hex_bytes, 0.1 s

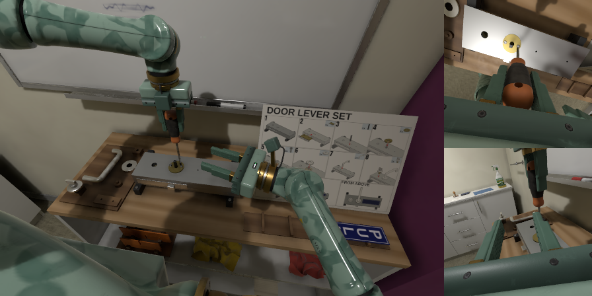R -22 361 339, -92 1 39, 39 -3 92, 44. L -126 338 436, 0 100 -1, 100 0 -6, 33. Base. Camera 584, 1 69 72, 100 -1 0

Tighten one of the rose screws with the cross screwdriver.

8008008008008008009AA8008008007F9806574FFF800800800
